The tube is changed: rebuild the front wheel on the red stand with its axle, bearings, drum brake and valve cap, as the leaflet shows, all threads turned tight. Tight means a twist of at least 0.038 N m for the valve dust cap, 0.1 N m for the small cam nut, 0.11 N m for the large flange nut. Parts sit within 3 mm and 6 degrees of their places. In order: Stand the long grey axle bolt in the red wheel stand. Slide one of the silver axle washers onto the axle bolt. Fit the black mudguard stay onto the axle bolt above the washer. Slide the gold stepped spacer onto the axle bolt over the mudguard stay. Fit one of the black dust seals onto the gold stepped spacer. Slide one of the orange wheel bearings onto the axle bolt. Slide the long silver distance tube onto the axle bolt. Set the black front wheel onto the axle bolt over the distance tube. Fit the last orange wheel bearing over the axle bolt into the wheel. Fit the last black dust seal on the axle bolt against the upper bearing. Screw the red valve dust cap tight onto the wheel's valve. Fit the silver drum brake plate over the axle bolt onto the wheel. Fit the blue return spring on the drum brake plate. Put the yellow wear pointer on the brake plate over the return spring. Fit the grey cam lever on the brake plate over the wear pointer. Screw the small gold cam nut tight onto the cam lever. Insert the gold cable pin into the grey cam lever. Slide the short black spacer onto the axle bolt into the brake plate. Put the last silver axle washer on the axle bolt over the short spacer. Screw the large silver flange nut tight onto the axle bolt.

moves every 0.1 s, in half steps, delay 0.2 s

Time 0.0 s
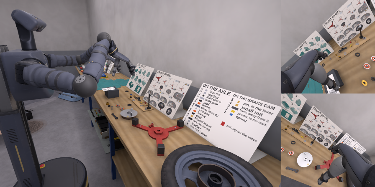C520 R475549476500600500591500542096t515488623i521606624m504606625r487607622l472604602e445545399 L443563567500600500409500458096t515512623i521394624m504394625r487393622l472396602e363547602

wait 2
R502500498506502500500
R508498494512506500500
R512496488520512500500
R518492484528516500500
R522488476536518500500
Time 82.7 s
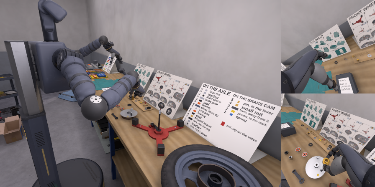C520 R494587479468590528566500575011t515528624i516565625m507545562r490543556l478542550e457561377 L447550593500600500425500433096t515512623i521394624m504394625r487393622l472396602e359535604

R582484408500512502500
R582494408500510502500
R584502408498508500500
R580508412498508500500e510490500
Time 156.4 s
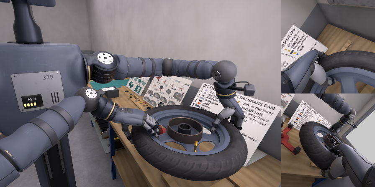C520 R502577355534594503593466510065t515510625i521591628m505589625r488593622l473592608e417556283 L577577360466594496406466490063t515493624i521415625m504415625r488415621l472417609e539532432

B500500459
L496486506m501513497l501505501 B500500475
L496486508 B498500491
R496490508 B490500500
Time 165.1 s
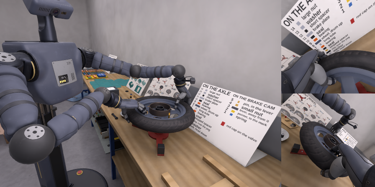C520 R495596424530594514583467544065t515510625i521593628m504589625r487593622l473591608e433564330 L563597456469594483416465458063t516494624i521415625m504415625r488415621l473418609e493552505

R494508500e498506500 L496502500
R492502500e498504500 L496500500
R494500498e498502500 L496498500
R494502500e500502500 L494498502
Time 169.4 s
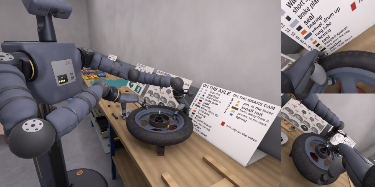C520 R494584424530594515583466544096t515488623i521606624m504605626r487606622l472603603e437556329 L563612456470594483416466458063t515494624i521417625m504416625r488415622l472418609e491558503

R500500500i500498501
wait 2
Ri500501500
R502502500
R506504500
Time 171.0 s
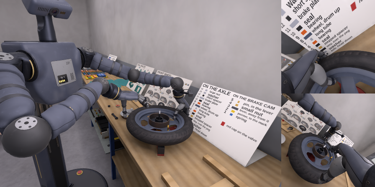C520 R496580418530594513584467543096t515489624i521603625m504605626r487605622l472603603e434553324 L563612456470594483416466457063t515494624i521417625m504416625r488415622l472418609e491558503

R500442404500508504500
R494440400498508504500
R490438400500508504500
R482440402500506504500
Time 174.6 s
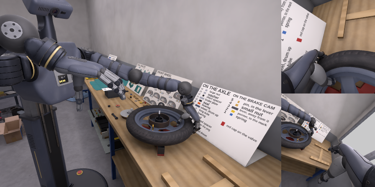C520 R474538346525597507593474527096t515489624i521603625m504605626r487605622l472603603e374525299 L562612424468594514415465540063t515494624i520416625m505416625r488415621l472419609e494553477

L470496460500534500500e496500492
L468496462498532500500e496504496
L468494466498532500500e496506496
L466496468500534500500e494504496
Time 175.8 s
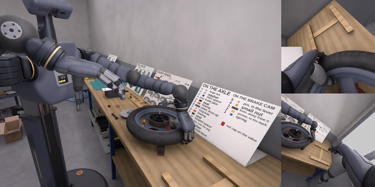C520 R474538346525597507593474527096t515489624i521603625m504605626r487605622l472603603e374525299 L549611409480594528448465578064t514495624i520416625m504416625r488415621l473418609e492555472

L496496500
L500490500
hold
hold
L498490500
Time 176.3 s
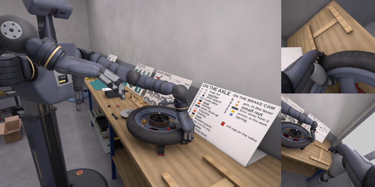C520 R474538346525597507593474527096t515489624i521603625m504605626r487605622l472603603e374525299 L549611409479594528448465578064t514495624i520416625m504416625r488415621l473417609e492555472

L498488500500500500500t501484499m500506499l500502500
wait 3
L498488500500500500500
hold
hold
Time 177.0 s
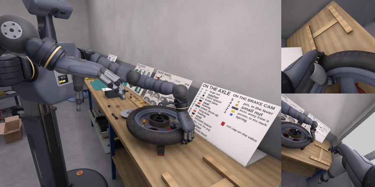C520 R475538346525597507593474527096t515489624i521603625m504605626r487605622l472603603e374525299 L549611409479594528449465578064t515494624i520415625m504416625r488415622l472417609e492555472

Li501511500r500504500l501503500
hold
L496498500t500491500i500506500m500503499r500502500l500502500
Lt500499500i500501500m500501500r500501500l500500501
Lt500501500i500499500m500499500r500499500l500499500
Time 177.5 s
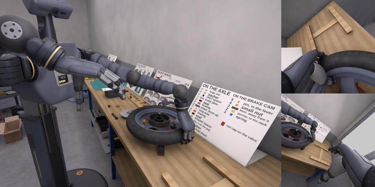C520 R475538346525597507593474527096t515489624i521603625m504605626r487605622l472603603e374525299 L549611409479594528449465579064t515495624i521415626m504415625r488415622l472418609e492555472

Lt500503500i500498500m500497500r500497500l500498500
Lt500504500i500497500m500497500r500496500l501498500
Lt500506500i500493500m500493500r500493500l500493499
Lt500513499i500484499m500483499r500486500l501486496
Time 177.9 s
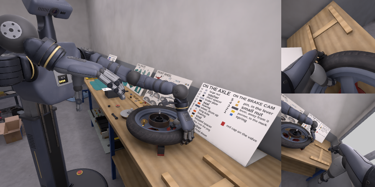C520 R474538346525597507593474527096t515489624i521603625m504605626r487605622l472603603e374525299 L548610409479594528449465578073t515498624i520411626m504411626r488410622l472414609e492554472

Li500488499r500489500l500487495
Lr500492500l500491496
L500502502i501498500m500498500r500496500l500495497
hold
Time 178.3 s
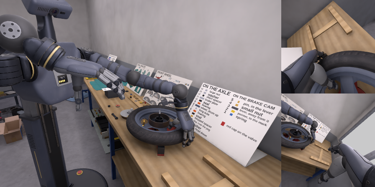C520 R474538346525597507593474527096t515489624i521603625m504605626r487605622l472603603e374525299 L548611409479594528449465578096t515510623i520398625m504395625r487398622l473402605e492555472

Ll499496498
hold
hold
hold
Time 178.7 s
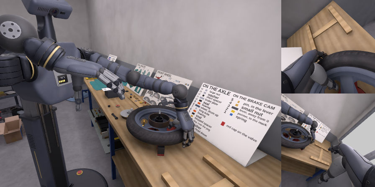C520 R474538346525597507593474527096t515489624i521603625m504605626r487605622l472603603e374525299 L548611409479594528449465578096t515511623i521396625m504395625r487395622l472398603e492555472

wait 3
L500498500
L498496498500500498500
L498490498
L500480500
L500458502
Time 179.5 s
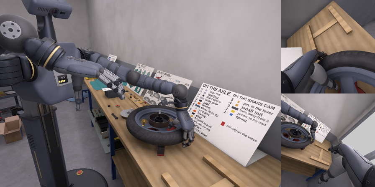C520 R474538346525597507593474527096t515489624i521603625m504605626r487605622l472603603e374525299 L548610409480594528448465578096t515511623i521396625m504395625r487395622l472397603e493555473

L500436502
L500420502
L500412500
L498420498
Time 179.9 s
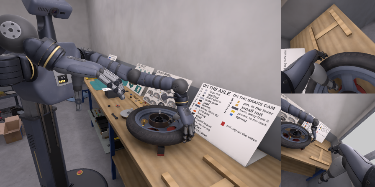C520 R474538346525597507593474527096t515489624i521603625m504605626r487605622l472603603e374525299 L548600409480594528448466578096t515511623i521396625m504395625r487395622l472397603e494550474

L498440500
L500464500
L502484500
L500496500
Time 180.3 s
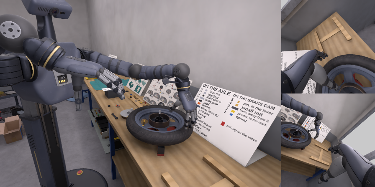C520 R474538346525597507593474527096t515489624i521603625m504605626r487605622l472603603e374525299 L548584409480594528448466578096t515511623i521396625m504395625r487395622l472397603e496544474

hold
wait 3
L502504500
L506506500
hold
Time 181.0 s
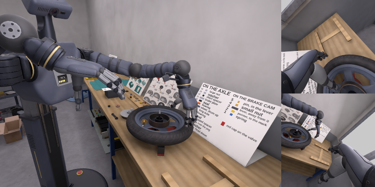C520 R474538346525597507593474527096t515489624i521603625m504605626r487605622l472603603e374525299 L548584409480594528448465578096t515511623i521396625m504395625r487395622l472397603e496544474

L502500502
hold
hold
hold
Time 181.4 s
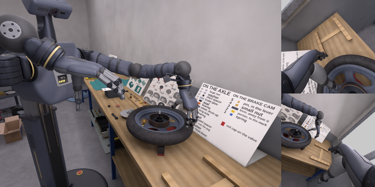C520 R474538346525597507593474527096t515489624i521603625m504605626r487605622l472603603e374525299 L549584409480594528448465578096t515511623i521396625m504395625r487395622l472397603e496544474

Li499500500m500504500
Li497500500m500523497r500515501l501505502
Lt500501500i495499499m501549480r501544491l502527506
Lt500502500i495499499m502550461r502561462l506557491
Lm502531458r502544446l506556463
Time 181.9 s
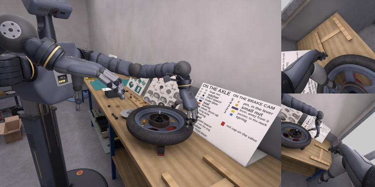C520 R474538346525597507593474527096t515489624i521603625m504605626r487605622l472603603e374525299 L549584409480594528448465578092t515511623i519395624m504412623r488406623l473401605e496544474

Lm501512475r502516458l504530455
Lm500503491l501506468
Lm500502494r500499496l500500490
Lr500500498l501500498
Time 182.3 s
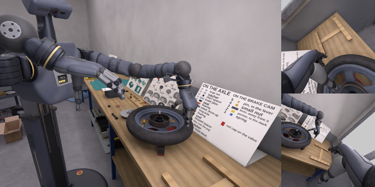C520 R474538346525597507593474527096t515489624i521603625m504605626r487605622l472603603e374525299 L549584409480594528448465578071t515512623i515397625m506456579r490460568l478461564e496544474

Lr500500499l501500498
hold
hold
Ll500499499
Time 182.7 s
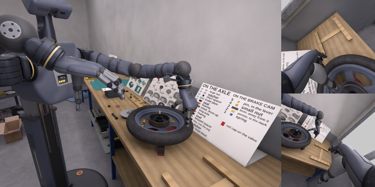C520 R474538346525597507593474527096t515489624i521603625m504605626r487605622l472603603e374525299 L549584409480594528448465578070t515512623i515397625m506457574r490460566l479462560e496544474

L492498504498500500500t500488502i500508501
L474492516t500483502i500512501
L452486532496498500500e504520570
L430478548492496502500t500490499i500505498
L414478560490496504500t500491499i500507499
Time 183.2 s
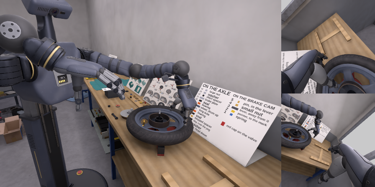C520 R474538346525597507593474527096t515489624i521603625m504605626r487605622l472603603e374525299 L545583411480594527448466579051t515499625i515408627m506457574r490460566l479461559e496547482

L406478570490494504500t500490500i500511500
L404486576490494506500t500495500i500505500
L408494584488496506500t500497500i500505500
L414504590488496506500t500502500i500501500
